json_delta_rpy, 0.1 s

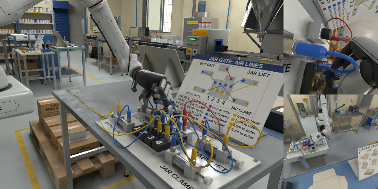R 541 -310 84, -61 -58 -54, 67 -74 5, 0, tips 24 51 155, 26 78 157, 9 64 89, -14 61 79, -31 60 72. Base. Camera -2 -849 390, 63 72 -29, 76 -65 2

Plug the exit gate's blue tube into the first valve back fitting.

{"arm": {"thumb": {"thumb_x": 0.5, "thumb_y": 3.0, "thumb_z": -2.0}, "index": {"index_x": 0.5, "index_y": -2.5, "index_z": -2.0}}}
